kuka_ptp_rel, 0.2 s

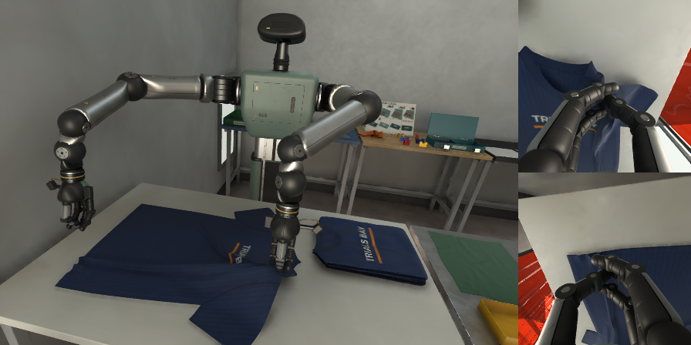R joints 99 59 -118 62 -65 12 -78, 597 -570 116, 15 0 -99, -98 10 -15, 0, tips 0 1 139, 23 -9 141, 0 9 148, -23 -10 140. L joints 97 8 -116 66 -64 9 -35, 660 53 116, 15 -2 -99, 98 -11 15, 1, tips 0 7 145, 23 10 140, 0 -11 147, -23 -1 145. Torso joints 763. Base. Camera 1259 17 645, -91 -6 -41, -9 99 6

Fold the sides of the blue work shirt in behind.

R: PTP_REL {A1 2.49, A2 2.67, A3 0.94, A4 3.68, A5 -0.95, A6 -2.14, A7 0.37}
R: SET_thumb({thumb_x 0.0, thumb_y -1.9, thumb_z 1.1})
R: SET_index({index_x 0.0, index_y 1.3, index_z 0.9})
R: SET_ring({ring_x 0.0, ring_y 1.2, ring_z 1.7})
L: PTP_REL {A1 1.89, A2 1.71, A3 1.22, A4 3.91, A5 -0.63, A6 -1.80, A7 1.71}
L: GRIP(0.0)
